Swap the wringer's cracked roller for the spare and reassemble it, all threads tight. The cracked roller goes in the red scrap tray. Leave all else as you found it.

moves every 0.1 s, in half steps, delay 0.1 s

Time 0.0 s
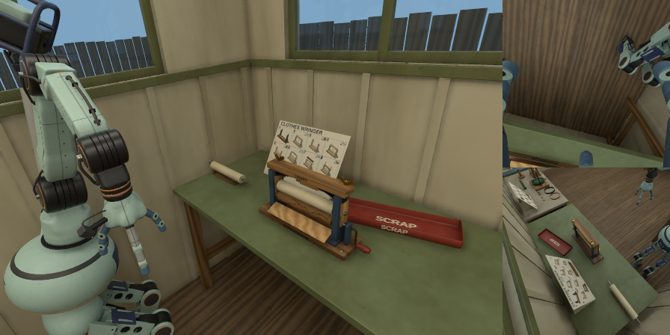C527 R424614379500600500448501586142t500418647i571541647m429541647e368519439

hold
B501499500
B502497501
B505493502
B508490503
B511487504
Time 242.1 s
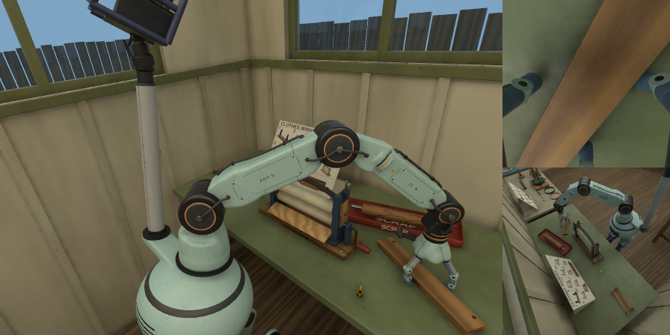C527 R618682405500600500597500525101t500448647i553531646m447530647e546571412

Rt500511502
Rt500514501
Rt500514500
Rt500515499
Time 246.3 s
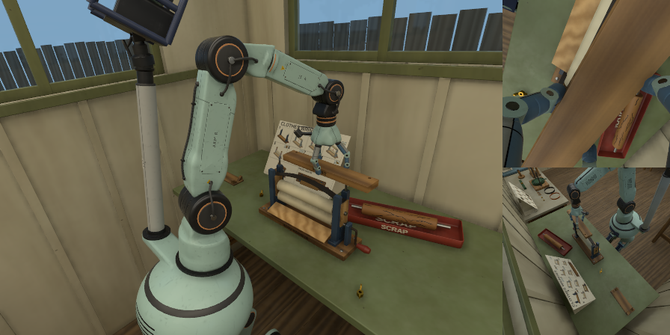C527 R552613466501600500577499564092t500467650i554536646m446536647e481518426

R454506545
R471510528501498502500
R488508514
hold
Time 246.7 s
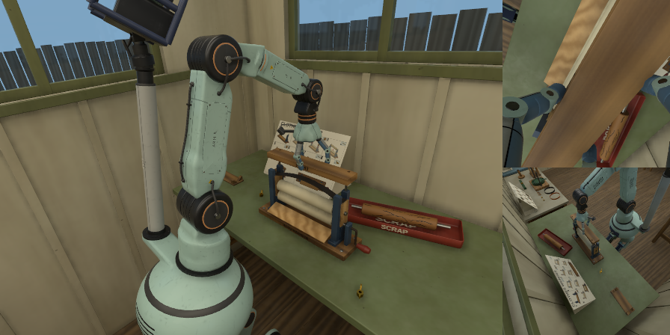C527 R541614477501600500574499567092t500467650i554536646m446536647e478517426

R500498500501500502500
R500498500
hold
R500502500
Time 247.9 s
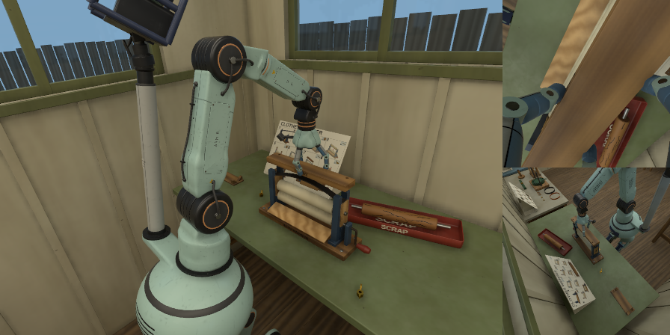C527 R541620477500600500574500567092t500467650i554536646m446536647e480518428

hold
R500500500
R500506500
R500512500
R500514500
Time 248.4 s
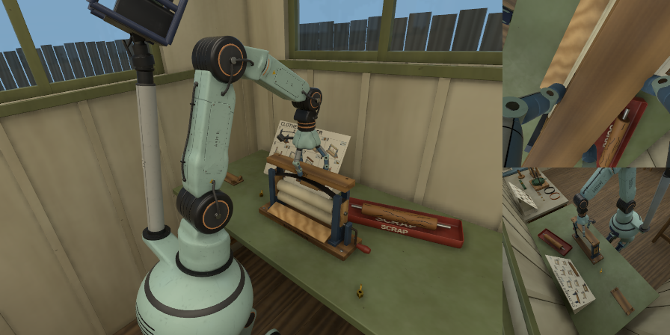C527 R541622477500600500574500567092t500467650i554536646m446536647e481518428

R500514500
R500514500
R500514500
R500514500
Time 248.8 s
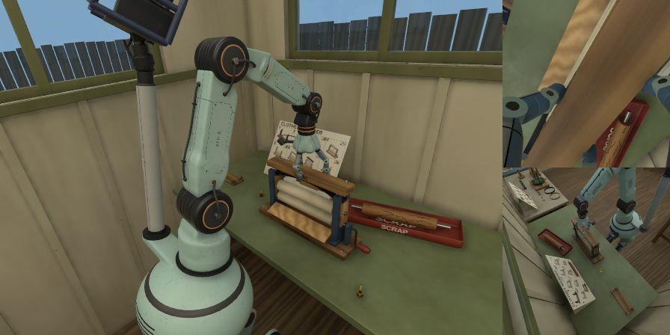C527 R541625477500600500574500567092t500467650i554536646m446536647e482519429

R500512500
R500506500
hold
R500504500501500502500
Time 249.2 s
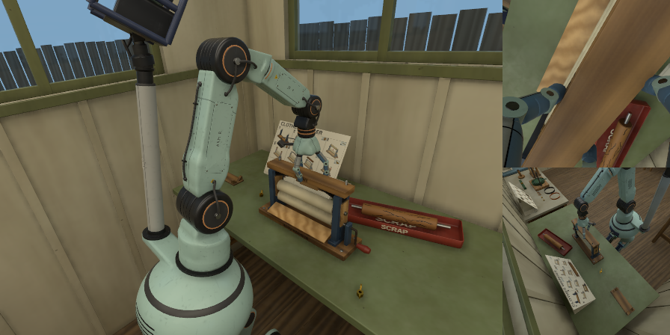C527 R541626477501600500574500567092t500467650i554536646m446536647e482519430

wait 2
Rt500510498i499495501m502495501
Rt500504499i500498500m500498500
Rt500499500i501500500m499501500
Rt500497500i503501500m497501500
Rt500495499i505502500m495502500
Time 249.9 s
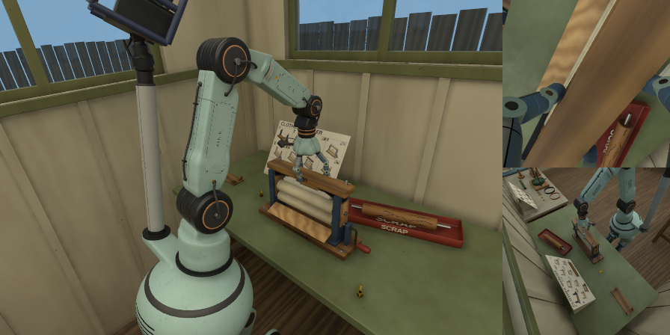C527 R541627477500600500574500567094t500466650i554537646m446537646e483519430

R501502502t500475496i517506500m483506500
R509494509t500469496i516505500m484505500
R519482516t500477498i509501500m491501500
R514458512t500492499i498496500m502496500
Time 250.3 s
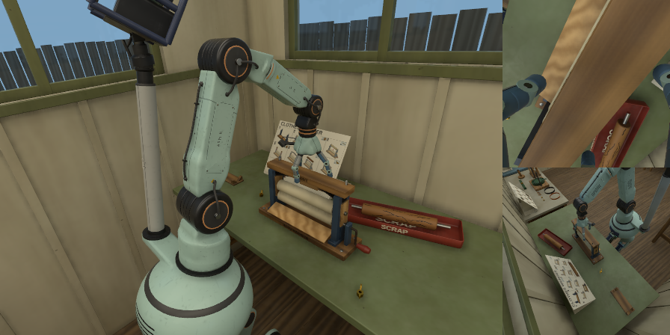C527 R542626479500600500574500567134t500440647i570543646m429543647e483519430

R503438508i493494500m507495500
R486434518i492495500m507495500
R471446538t500501500i492495500m507495500
R455476561500498500500i492495500m507495500
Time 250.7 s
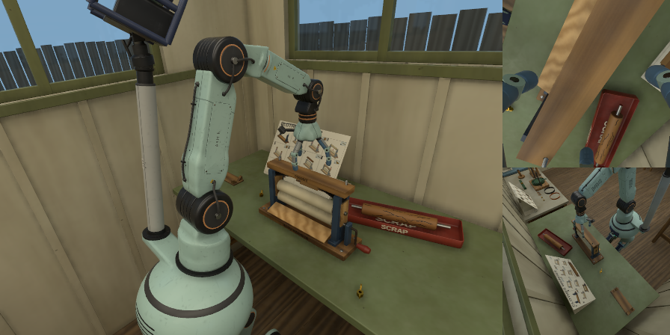C527 R540612484500600501574499567121t500437646i562536647m438536647e480518428

R444504577i492495500m508495500
R435518591500498500500
R428522598500496500500
R424522603m502499500
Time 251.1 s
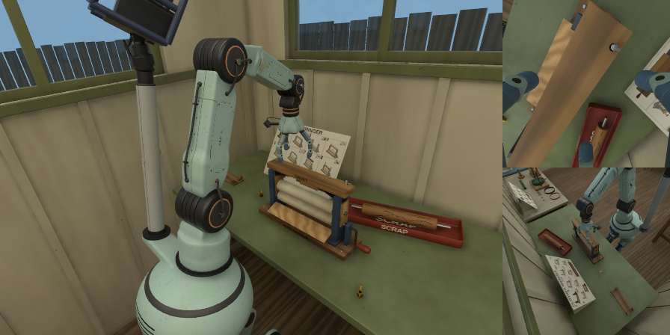C527 R528614500501600500573500568110t500438647i554531647m445532647e481519432

R428522598501496502500
R437528584
R449538570
R461564555
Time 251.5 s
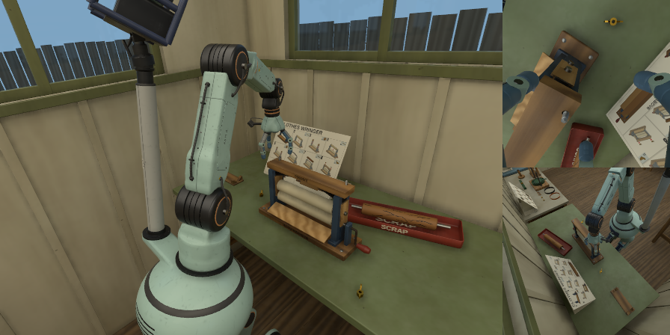C527 R512621521500600499571500570108t500438647i554531647m446531647e482524446

R469590542501498502500
R472608537
R472616540503498500500
R472620540
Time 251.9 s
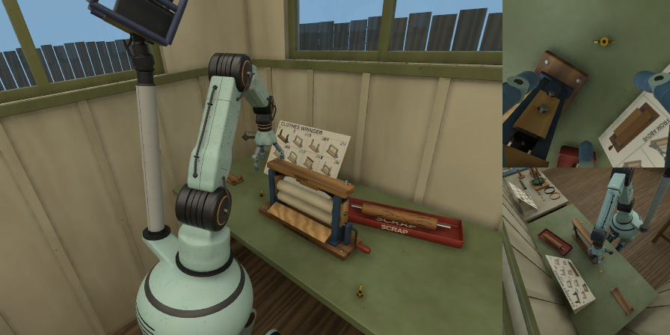C527 R506639529500600499571501571108t500438647i554531647m446531647e484530456

R472620540
R474606536
R479590529
R483568522
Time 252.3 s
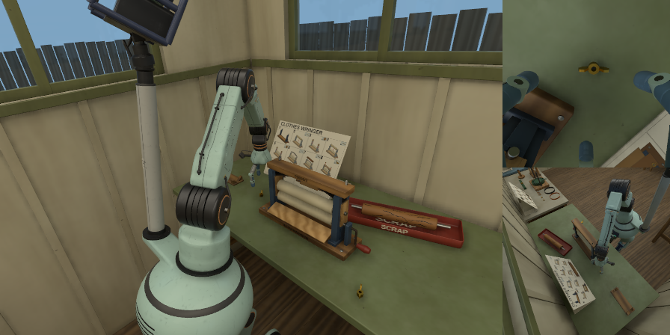C527 R500663537500600499570501571108t500438647i554531647m446531647e486542471

R489546515
R496524508
hold
hold
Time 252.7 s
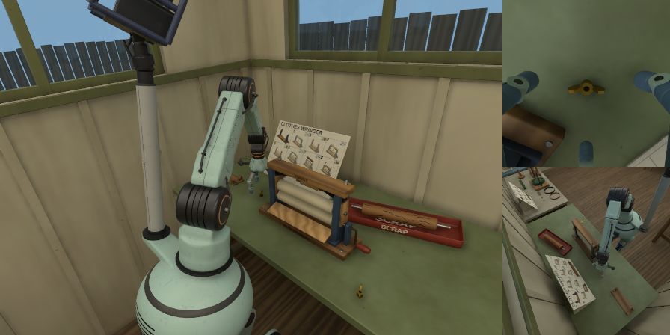C527 R498672540500600500570500571108t500438647i554531647m446531647e486549478

hold
R500520500t500505500i495497500m504498500
R500542500t500511500i490494500m510495500
R500550500500502500500i490494500m510495500
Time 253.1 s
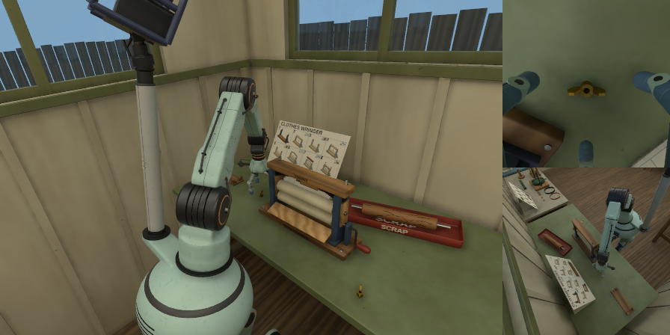C527 R498675540500600500570500571104t500440647i552530647m448530647e486549478

R500544500t500508500i490494500m510494500
R500526500499502498500t500505500i490494500m510494500
Rt500504500i490494500m510494500
Rt500505500i496498500m509495500
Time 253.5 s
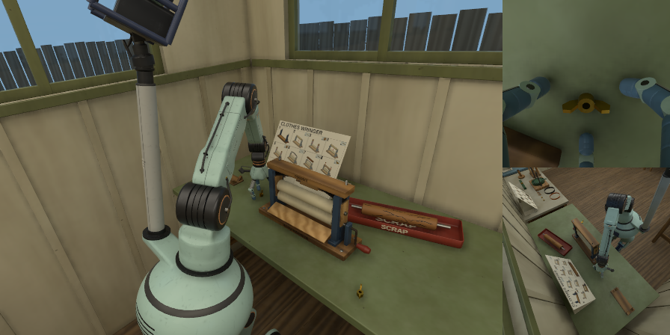C527 R498682540500600500571500570078t500451647i539523647m460523647e487554482

R500500500t500511500i495497500m504497500
Rt500502500i497498499m502498499
Rt500505499i490495498m507496498
Rt500509500i493496500m507496500
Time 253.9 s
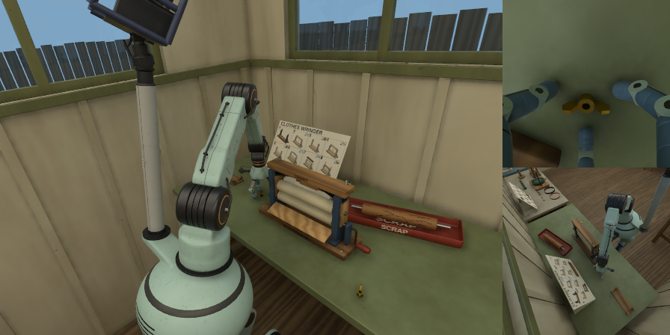C527 R498682540500600500571500570063t500457647i532519646m467519646e487555482

Rt500512500i490495500m510495500
Rt500511500i491495501m509495501
Rt500512500i490494500m510494500
Rt500512500i490494500m510494500
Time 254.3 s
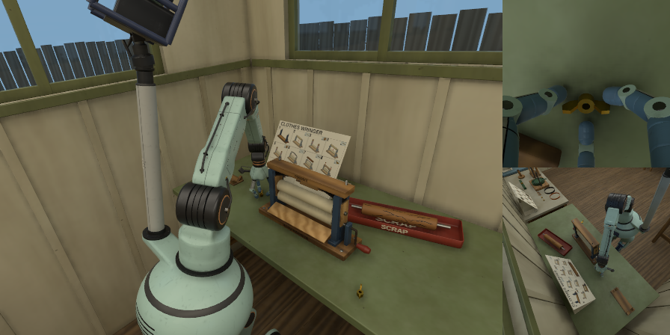C527 R498682540500600500571500570040t500470646i523514647m476514647e487555482

Rt500512500i490494500m511494500
Rt500512500i491495500m509495500
Rt500505500i495497500m505497500
Rt500505500i500500499m500500499
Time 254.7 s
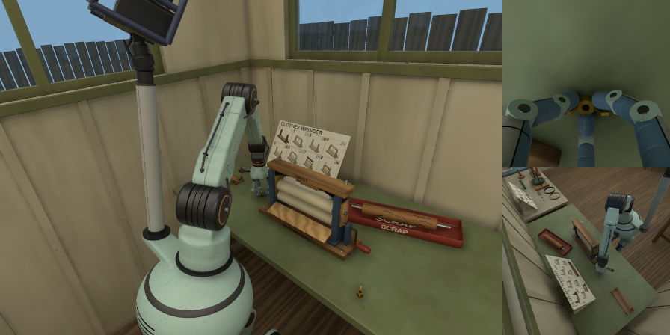C527 R498682540500600500571500570016t500483647i514508647m486508648e487555482

Rt500503498i495497497m506496497
Rt500508496i490494494m511493494
Rt500511494i485492492m516490491
R500498500t500509496i487494494m514492493
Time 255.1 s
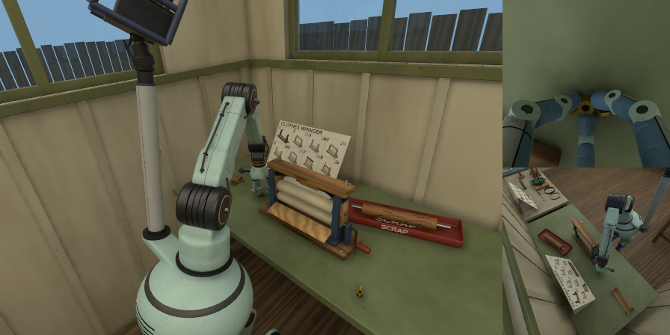C527 R498682540500600500571500570014t500485647i513506646m486508647e487555482

R500484500t500507496i490496495m511493494
R502466499t500507497i491496496
R504446492
R510430483
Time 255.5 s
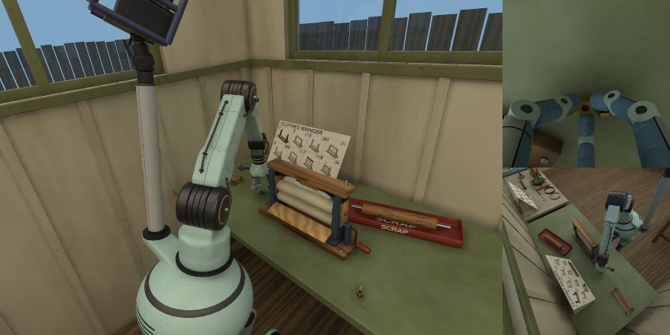C527 R498677540500600500571500570014t500485646i512506646m487508647e487552481

R516410474
R520394469t500508496i490495495m512493494
R521384468t500509496i488495494m513492493
R521382468t500510495i487494493m515491492
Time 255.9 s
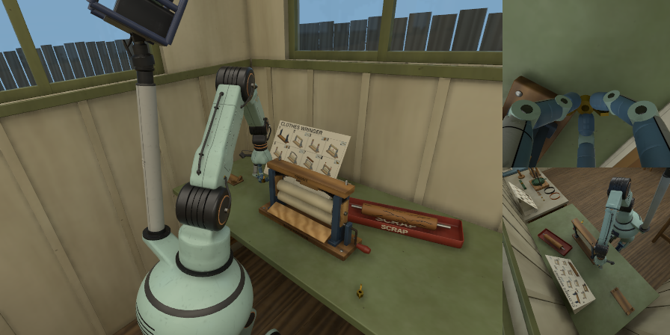C527 R502657534500600500571499570014t500485646i512506646m487508647e486540470

R521382468t500511495i486494493m515490491
R523384467
R521390468500500500500i488494493
R521404468i489494494
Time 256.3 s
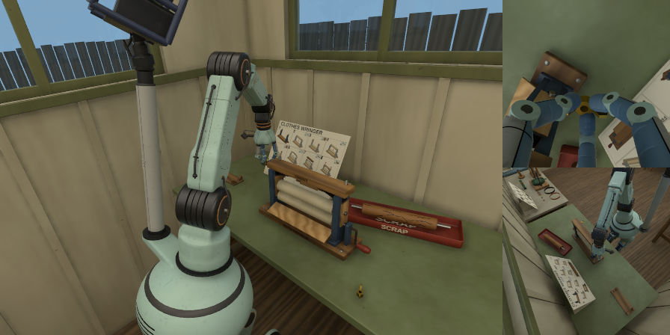C527 R506632527500600501571499570012t500485646i510506646m488509647e483529455

R529422458
R536444447m513488492
R543458440
R540472442
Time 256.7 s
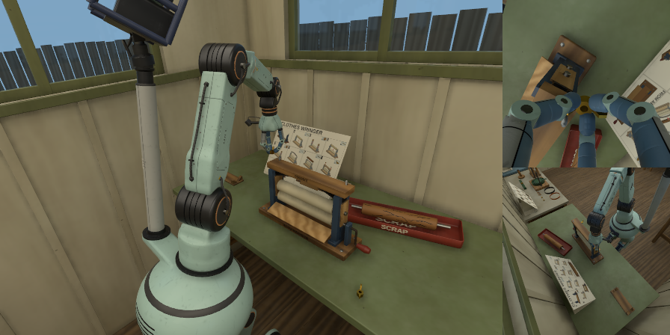C527 R513616517500600501571499570012t500485647i510506646m488508647e481523443

R530492459500500500500
R519508474i490493494m513488491
R507508490t500508496i495496497m509490494
hold
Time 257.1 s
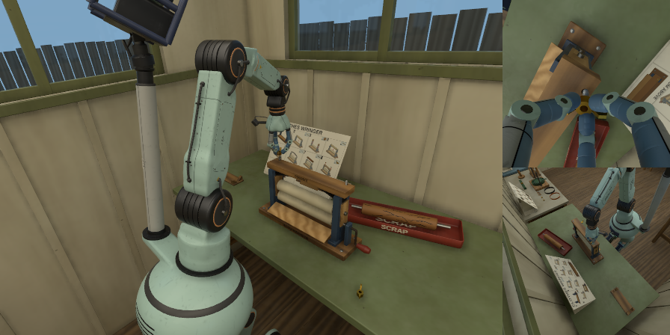C527 R519615509500600501571499570012t500484647i510506646m487508647e481520436

R500500500
hold
hold
R501504504496500501500
R499508508493500500500
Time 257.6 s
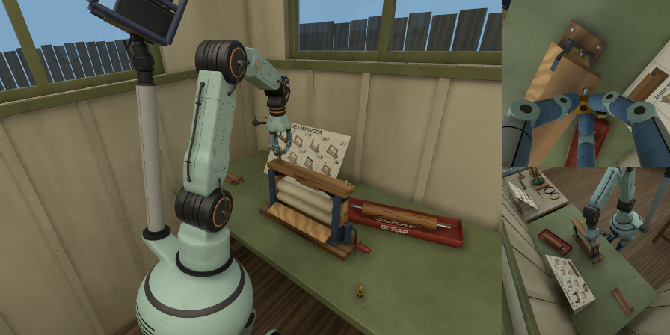C527 R519615509500600501571499570013t500484647i511506646m487508647e481520437

R499514506
R500518503
R500518500
R500518500500504500500t500510496i496497498m509489494
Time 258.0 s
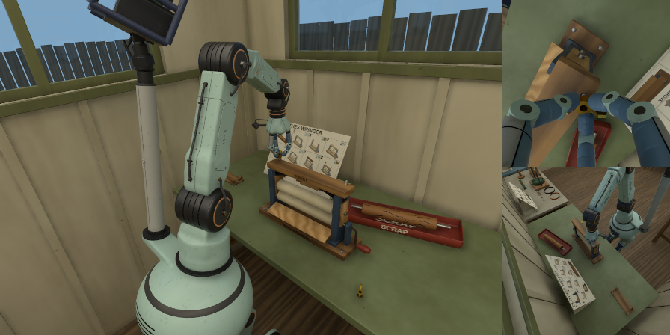C527 R519619510500600498571501570013t500484647i511506646m487508647e482522440

R503512500500524500500
R503504500500548500500
R503502500500576500500t500510495i494496497m510489493
R503502500502600499500t500511495i492495496m511488493
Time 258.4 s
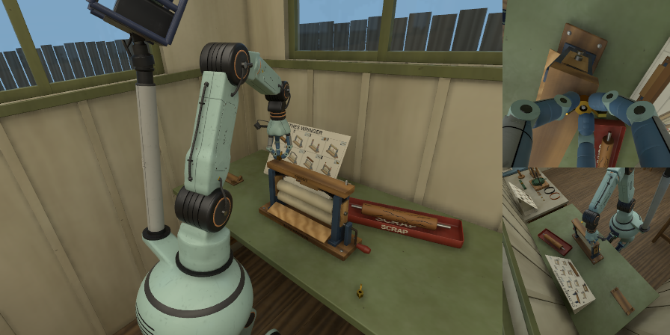C527 R519620510500600498586501550013t500484647i511505646m487507647e483522440

R503502500502610499500t500512494i491495495m512487491
R503502500500606500500
R503502500501568502500
R501502502m512486491
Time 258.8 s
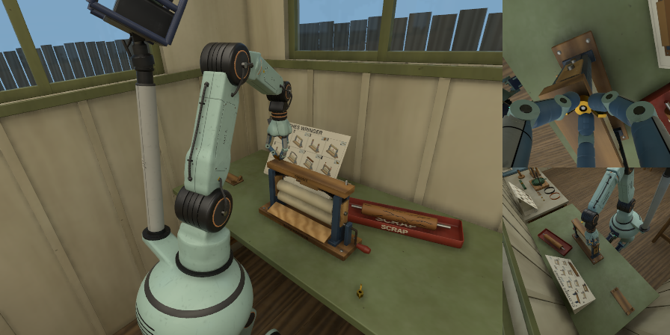C527 R520620510498600499597502477012t500484647i510505646m487507647e483522440

hold
hold
R500502503499500498500t500506497i496497498m506493496
Rt500501500i500500501m501500500
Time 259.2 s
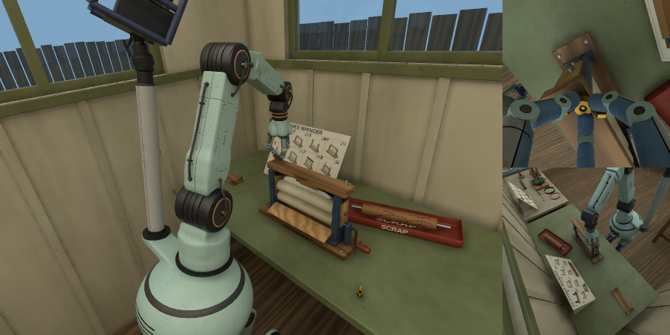C527 R520620510498600500596502473012t500483647i510505646m487507647e483522440

Rt500498500i502501500m498501500
Rt500496500i504502500m497502500
Rt500490499i511507499m491505499
R500502500t500478499i521513500m479512498
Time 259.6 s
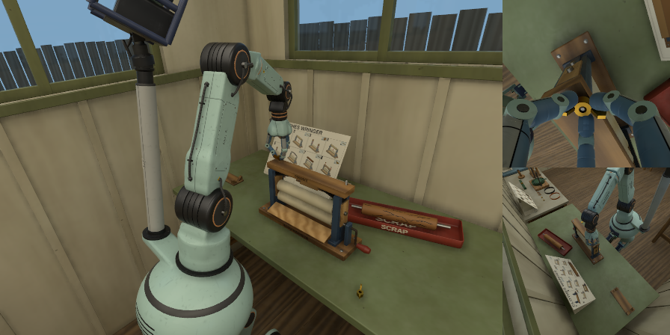C527 R520621510498600499596501473019t500480647i513506646m484509647e483522440

Rt500483500m482510500
Rt500490500m489507500
hold
hold
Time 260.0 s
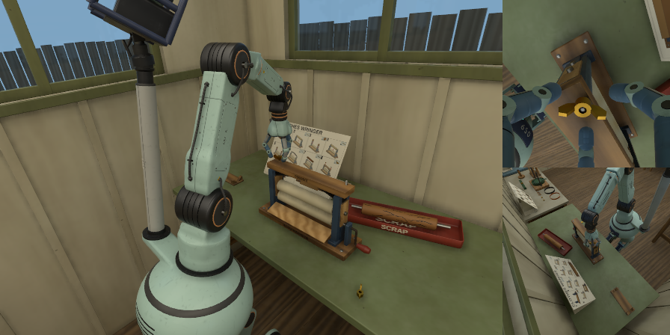C527 R520621510498600499596501473059t500462646i532518646m467519646e483522440

hold
hold
R523494505502500499500m500499500
R547490508502500496500
R553494506
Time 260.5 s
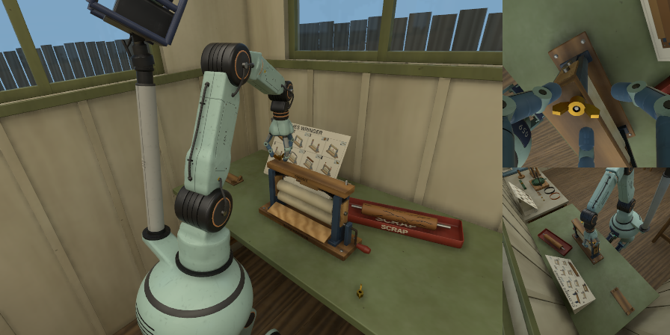C527 R523620511499600500596501473060t500462646i533519646m467519646e483523441

R544498500502500499500
R535500487
R527500473
R514500465
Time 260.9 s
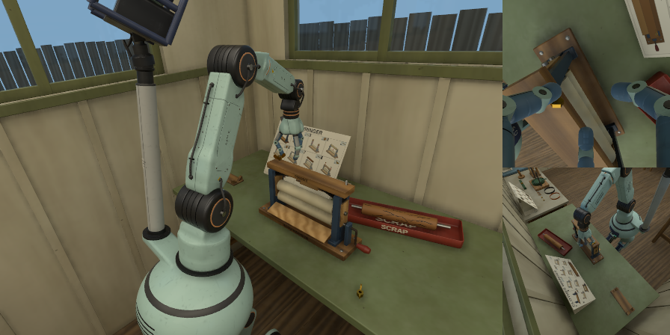C527 R533619509500600501596501473060t500461647i533519646m467519646e487524442

R499502461
R482502464t500502500i500500501
R469500473
R461500491
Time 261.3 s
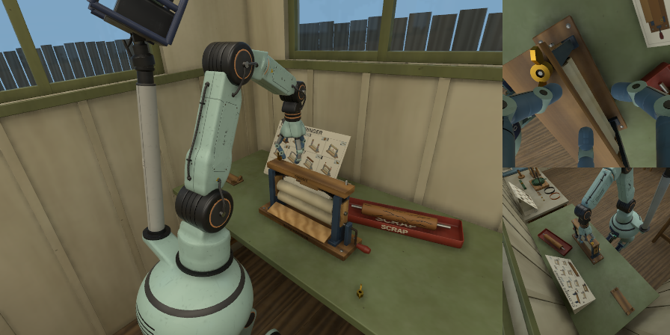C527 R530620501500600501596500473058t500464646i533519647m467519646e483521436

R460500506
R469500522
R478500535t500497500
R495502541t500496501
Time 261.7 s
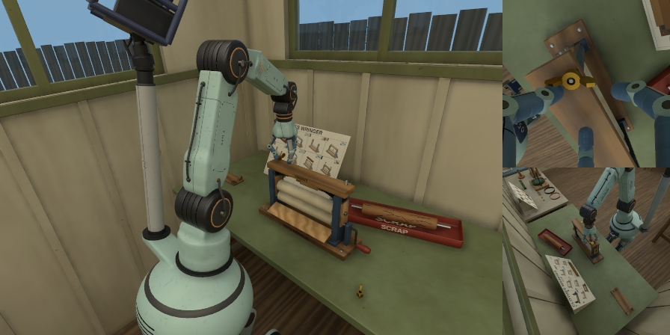C527 R524620505500600501596500473058t500465646i533519647m467519646e482521437

R511502539
R528500529t500497501
R537500518
R539500499
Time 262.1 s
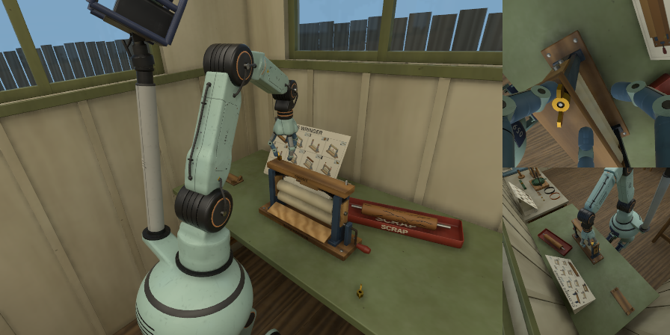C527 R527620511500600500596500473061t500459647i533519647m467519646e485523441

R537500483t500502499
R525500470t500504499
R512500462t500506499
R493502459t500506499
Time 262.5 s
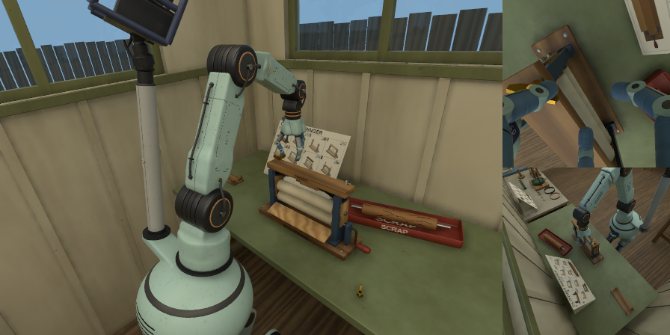C527 R533620507500600501596500473062t500459647i533519647m467519646e487524441

R477502465t500505499
R465500478
R459500495
R462502512t500498500
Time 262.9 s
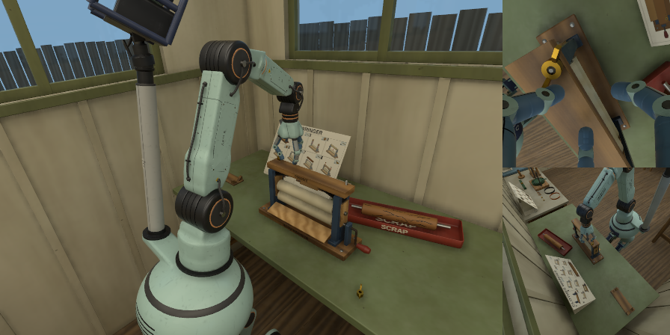C527 R529620501500600501596500473057t500467646i533519647m467519646e483521436

R471500525t500496501
R484500536t500495501
R499500540t500495501
R517502537t500495501
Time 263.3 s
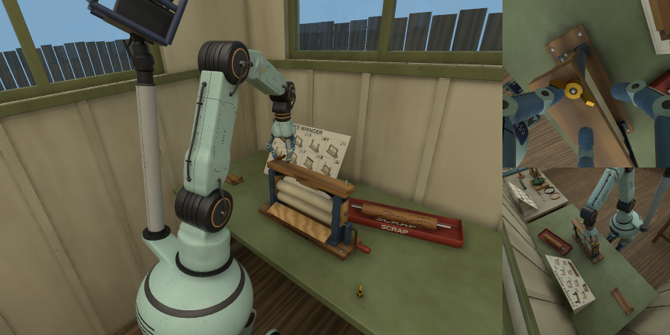C527 R524620507500600500596500473058t500465646i533519647m467519646e482521437

R531500530t500496501
R540500511
R540500494t500501500
R534500478t500503500
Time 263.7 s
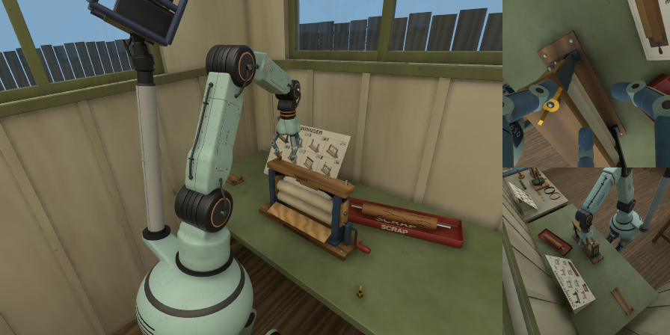C527 R530620511500600500596501473063t500458647i533519647m467519646e486524443

R523502467t500505499
R505502459t500506499
R487502458t500507499
R472500468t500503500
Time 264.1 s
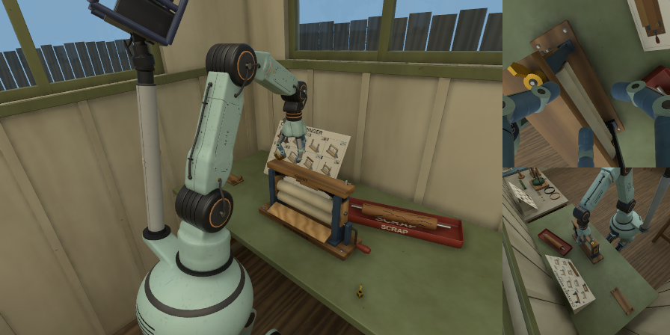C527 R533620503500600501596500473059t500463646i533519647m467519646e485522438

R464500484
R461500501
R462502515t500497500
R475500530t500496500
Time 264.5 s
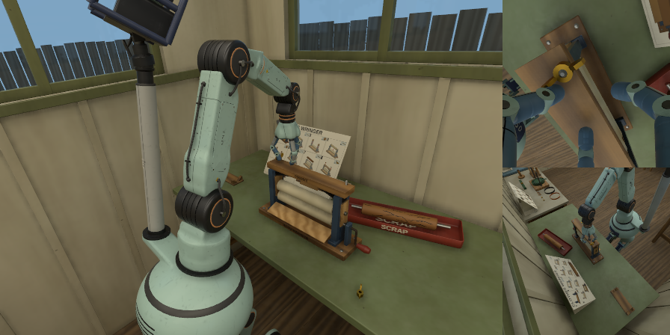C527 R526620502500600501596500473057t500466646i533519647m467518646e482521436

R489500540t500495500
R506500540
R522502534t500496501
R532500521
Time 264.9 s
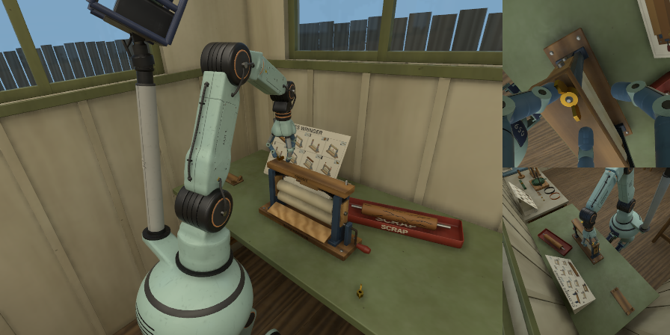C527 R525620510500600500596500473061t500460646i533519647m467518646e484523441

R539500507
R538502488t500502500
R531500475t500504500
R516500464t500506499
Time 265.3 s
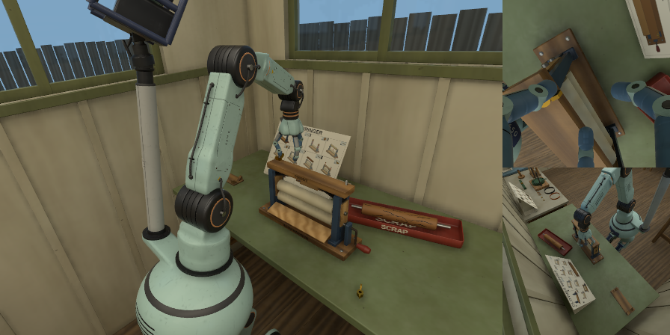C527 R532620510500600501596501473063t500457647i533519647m467518646e487524443

R501500460t500507499
R483502463t500506499
R470502472
R462502488
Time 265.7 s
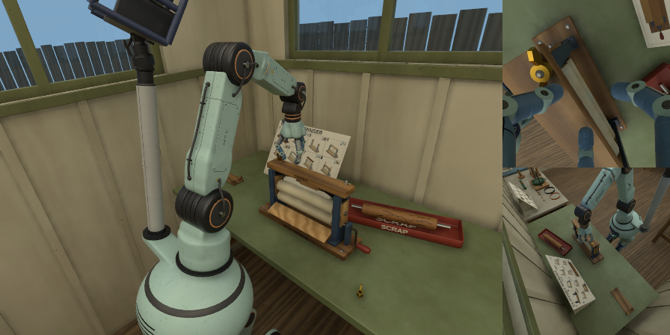C527 R532621502500600501596500473058t500465646i533519647m467518646e485522438

R459500505
R468500520t500497500
R479500532t500496500
R493500539t500495501
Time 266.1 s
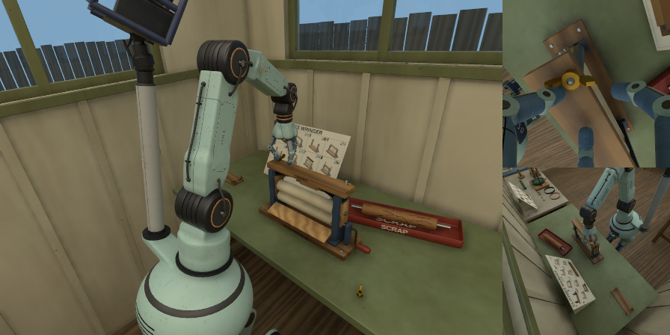C527 R524621504500600501596500473057t500467646i533519647m467518646e482521436

R508500539t500495501
R510500525t500495501
R505502511
hold
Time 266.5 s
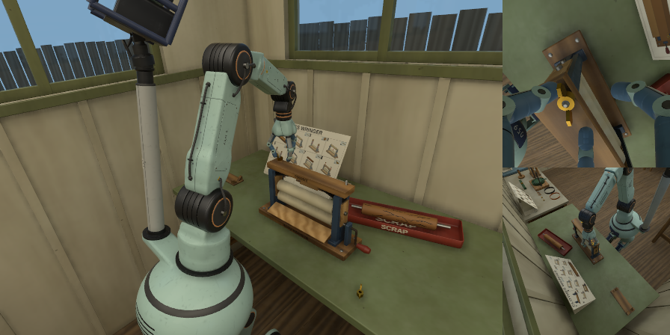C527 R525621510500600500596500473061t500460647i533519647m467518646e484523441

R500500500
R503500500t500501500
R515500507t500502500
R527500510
R532500504t500503500
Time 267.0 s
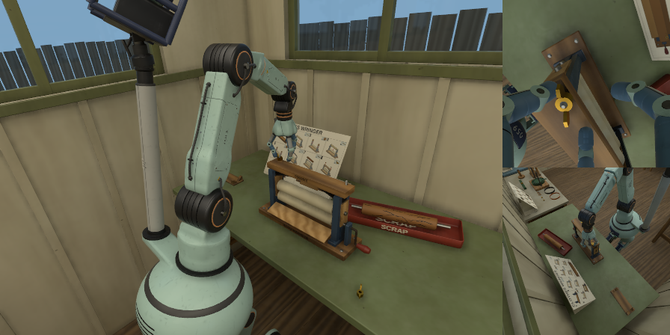C527 R527621511500600501596500473061t500459647i533519647m467518646e485524442

R531500495t500504499
R525500490t500505499
R520500486t500506499
R513500484
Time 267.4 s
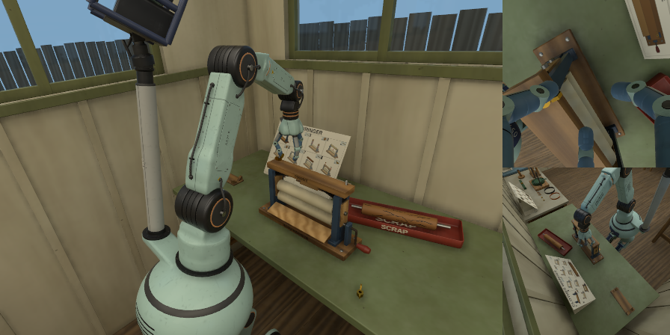C527 R532621510500600501596501473062t500458647i533519647m467518646e487524443

R510500483t500508499
R508500484t500509498
R507500485t500511498
R504500488t500513498
